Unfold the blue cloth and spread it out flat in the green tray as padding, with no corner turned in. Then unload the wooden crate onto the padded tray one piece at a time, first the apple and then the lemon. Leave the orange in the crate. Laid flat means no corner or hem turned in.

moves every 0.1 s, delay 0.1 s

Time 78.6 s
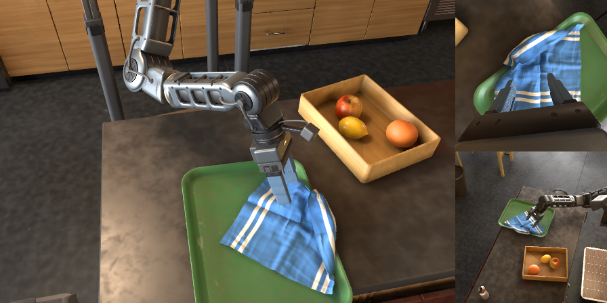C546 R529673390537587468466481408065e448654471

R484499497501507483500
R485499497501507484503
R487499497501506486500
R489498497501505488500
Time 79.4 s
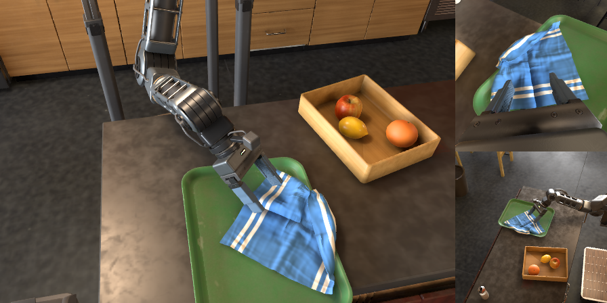C546 R519673387561571464449500414073e449661486

hold
R500503501
R500508501e499501503
R500515502e501502506
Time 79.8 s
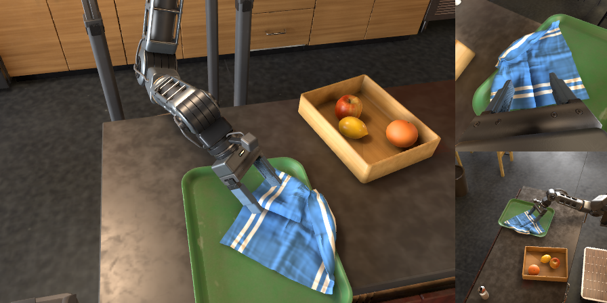C546 R519675387561571464449500414073e449662486

R500519502e503503508
R501517502
R499511501
R499505501
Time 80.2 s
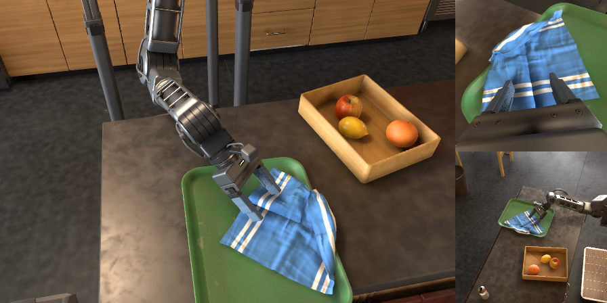C546 R519682388561571464449500414073e450663489

hold
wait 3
R500499500
R500500500
R499501501
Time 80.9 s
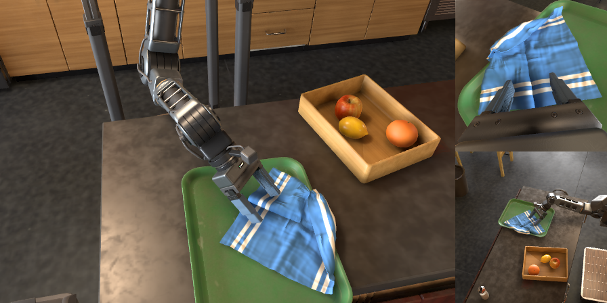C546 R520683388561571464449500414073e450663489

R499501501
R500501501
R500498501
hold
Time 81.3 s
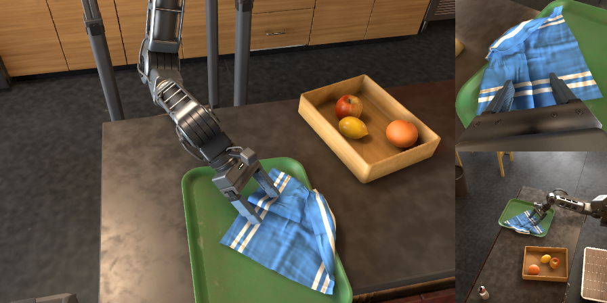C546 R519684388561571464449500414073e450663490

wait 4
R500499501
hold
R498499499500498500500
R495499497500496500500
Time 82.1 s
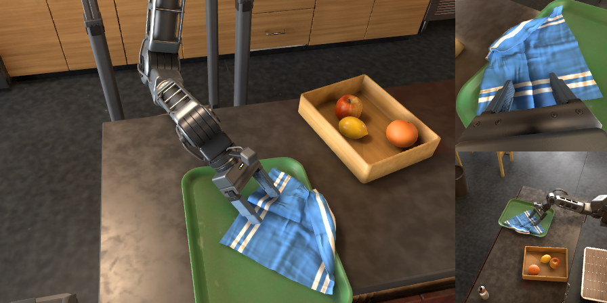C546 R519684387561571465450500413073e450663489

R490499494500493500500
R486499490500489500500
R483499488500487500500
R480499486500485500500
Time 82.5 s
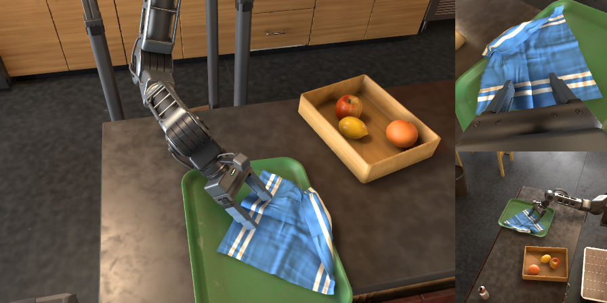C546 R515684384565571472460500408073e446660484

R480499486500485499500
R480498486500485499500
R480498486500485500500e484475469
R480498485500485500500
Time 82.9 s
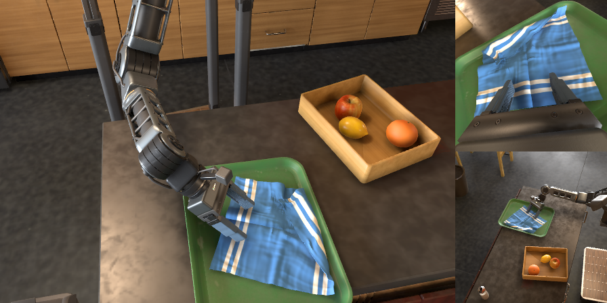C546 R506684377570570489484500401073e437650469

R480498486500485500500
R481498487499485500500
R482498488499486500500
R484498489500488500500
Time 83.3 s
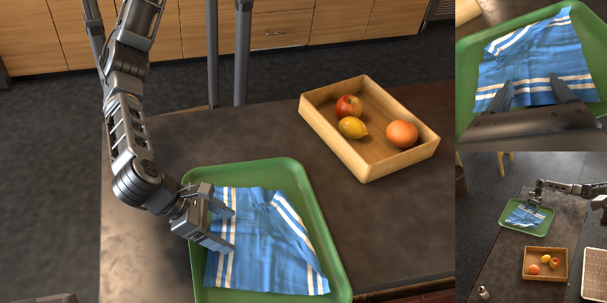C546 R498684372571570502504500400073e435641460

R488497492500491501500
R493497495500494501500
R497498499
hold
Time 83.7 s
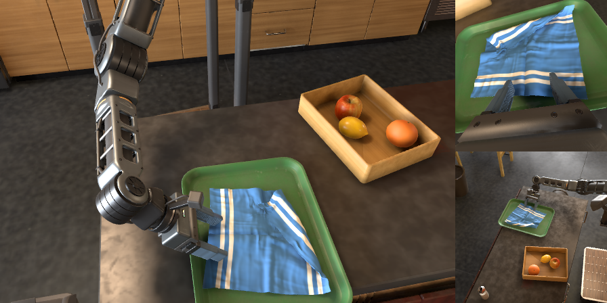C546 R494684368570571511516500401073e437633451

hold
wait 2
R500500501
R500501501
R499500500499499501500
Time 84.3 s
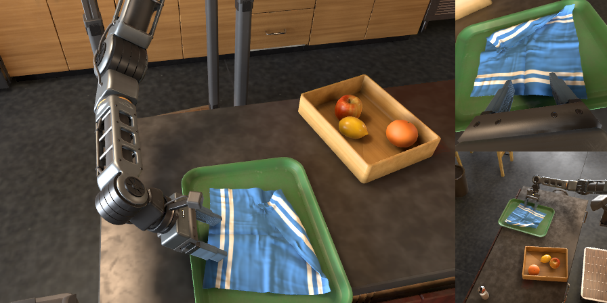C546 R494684369570571511516500401073e437633450

R498499498499497502500
R496499495499494504500
R495500493498491506500
R494500492497490507500
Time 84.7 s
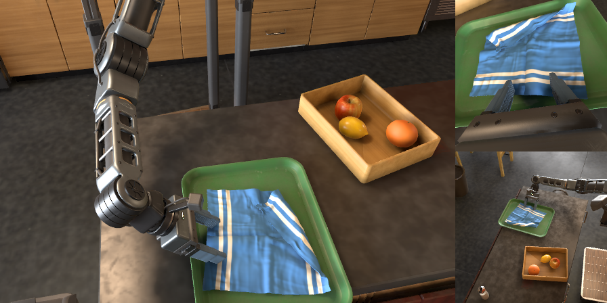C546 R493685367567573514520500402073e438630447

R494500492497491507500
R495500494498493506500
R497500496499495504500
R499499498499498502500
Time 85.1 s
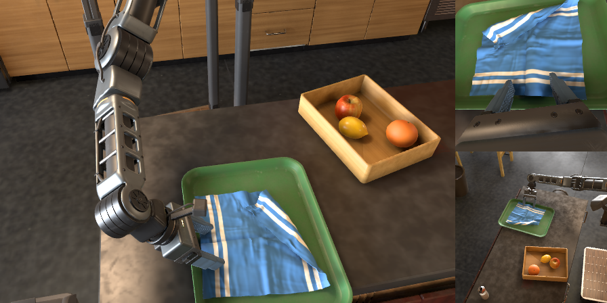C546 R490685364559579520532500405073e442622440

hold
hold
R501494502
R502489503499500500497
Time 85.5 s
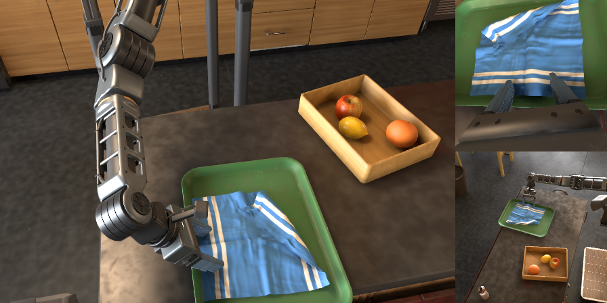C546 R490685363557580520534500406073e443621439

R505481506500500500497
R511476512500501499500e486507509
R521480523501502497500e484518518
R529488533502504494500e487529527
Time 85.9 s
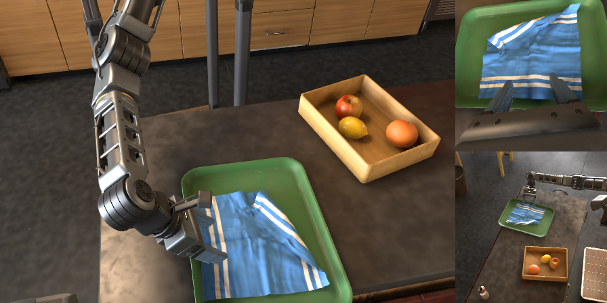C546 R492679365557580520533500406073e439623441

R534494538502504493468
R534494539502504494460
R530495535502504495466
R525496529502504495471
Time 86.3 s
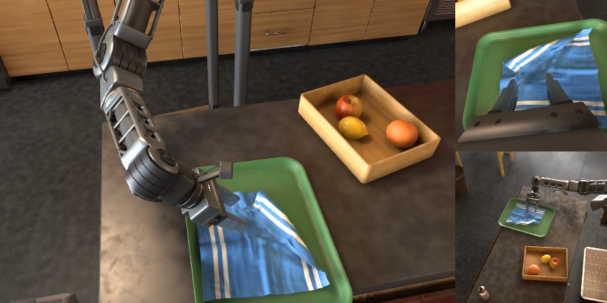C546 R507675382565574517527499404048e436639456

R517497519
R511497513501501498500
hold
R502498503500500499500
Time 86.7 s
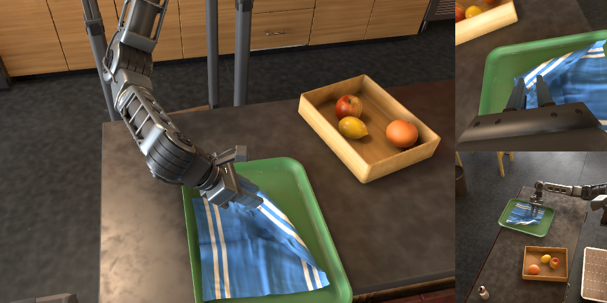C546 R514674389568571516523500403023e437643461

hold
hold
R500500501500499500500
R500502500500497500500
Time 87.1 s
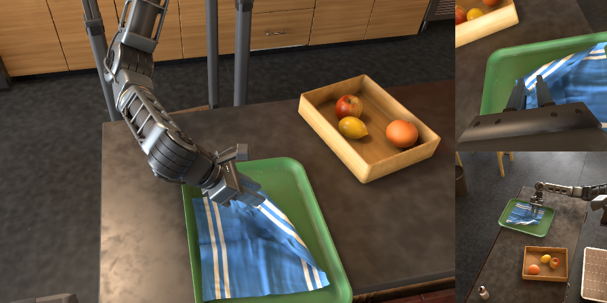C546 R514674389569571516524499403023e437644461

R500505500500493500500
R501507499500490500497
R501508499500489500500
R501508499500489500500e505487484
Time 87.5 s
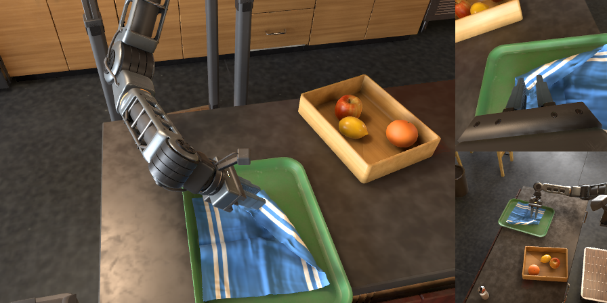C546 R514677388567571524534500406023e440640456

R501507500500491500500
R500505501500494500500
R501505501
R500506500
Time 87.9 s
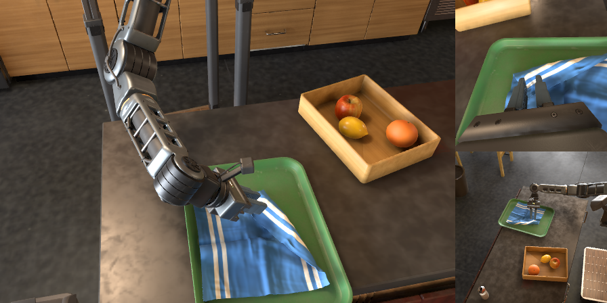C546 R515680388564570532544500410020e441637452

R500506501
R500506501
R500503501
hold
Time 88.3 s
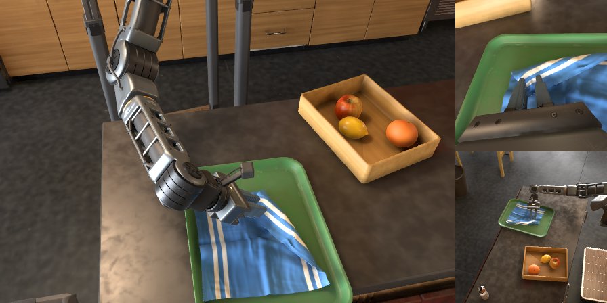C546 R515684388563570532545500411020e442638452

hold
R500498501500500500493
hold
hold
R500498501499500500504
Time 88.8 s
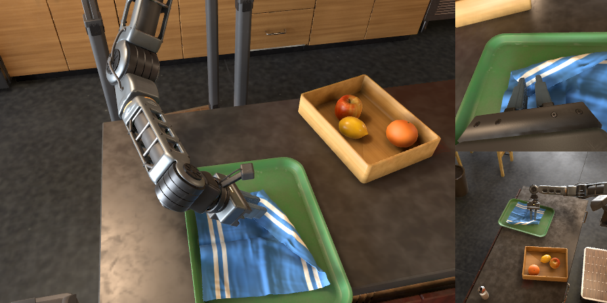C546 R515684388563570532545500411013e442638452

hold
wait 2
R500499501500500500494
hold
hold
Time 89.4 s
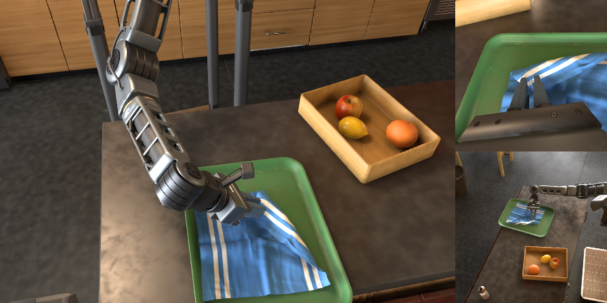C546 R515684388563571531545500411014e442638453

hold
hold
hold
R500498501500500500495
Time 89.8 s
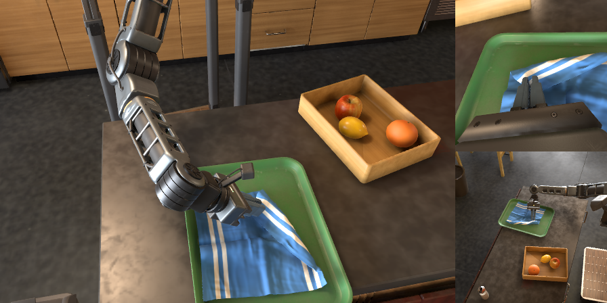C546 R515684388563571531545500411007e442638452

hold
hold
hold
hold
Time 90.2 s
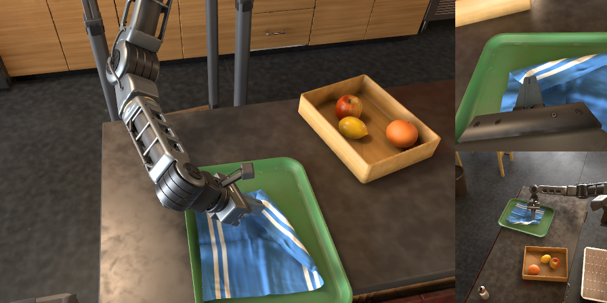C546 R515684388563571531545500411001e442638452

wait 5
R501494502
R502490502
R502489502
R502490502
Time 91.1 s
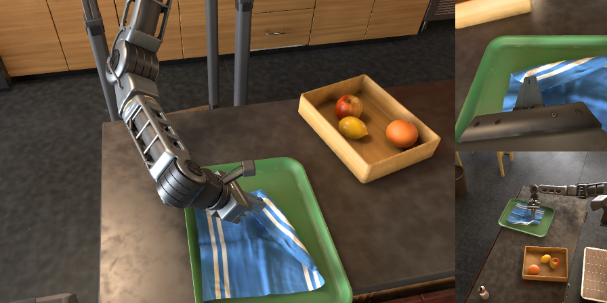C546 R515681388563571531545500411001e442638452

R502492501
hold
R500498501
hold
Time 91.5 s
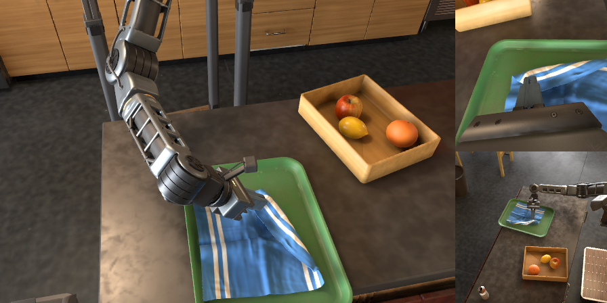C546 R516680388563571531545500411001e442637452

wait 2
R501498501500500502500
R502497502499500504500
R504495503497500507500
R506494504495500510500
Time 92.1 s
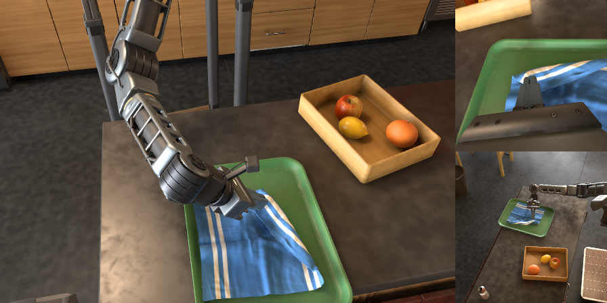C546 R516680388562572531545501410001e442637452

R508493504494500514500
R509492505494500516500e500489490
R510492505493500517500
R510493505493499517500
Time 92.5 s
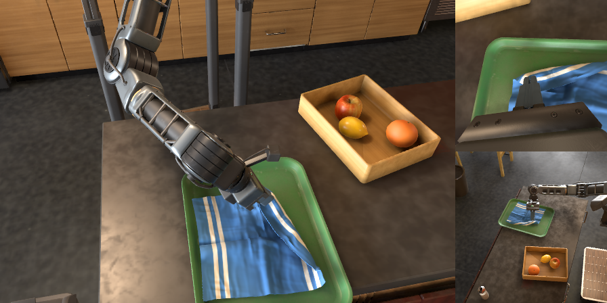C546 R520677390544586523544502410001e442634449

R510495506493499517500
R510495506493500517500
R511496506493500517500
R511497506493500517500
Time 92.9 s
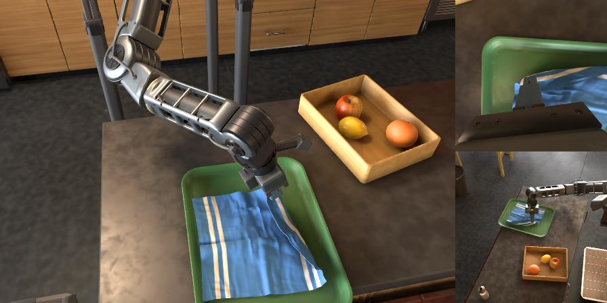C546 R523676392525596515544503410001e445631445

R511499506493500517500
R511501506493500517500e521486486
R511504506493500517500
R510506506493500517500
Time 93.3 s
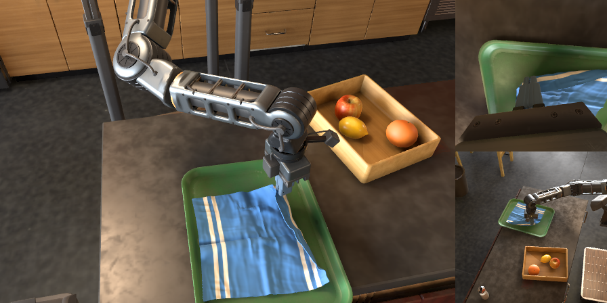C546 R529676394497600503543504410001e455624438

R511507506493500517500
R511507506494500517500
R509506505494500515500
R507504504494500512500
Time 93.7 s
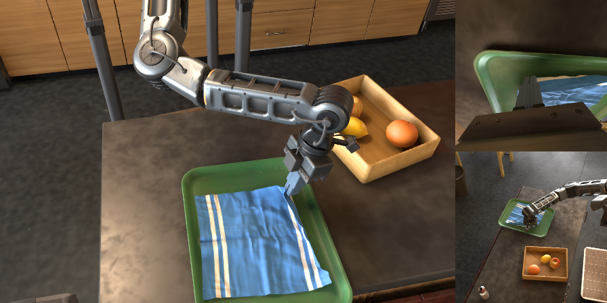C546 R533679396476597495542506409001e465622436

R505503503496500509500
R504501503498500506500
hold
hold
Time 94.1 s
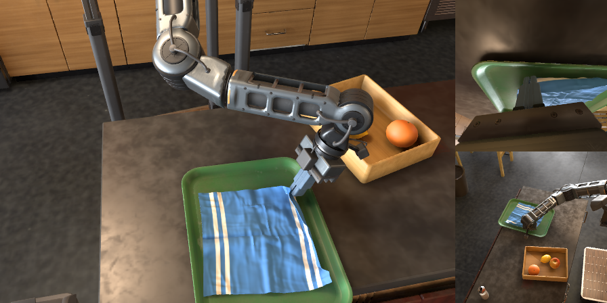C546 R535681396462592489541506409001e473621435

hold
hold
R499500505e498499499
R498501509
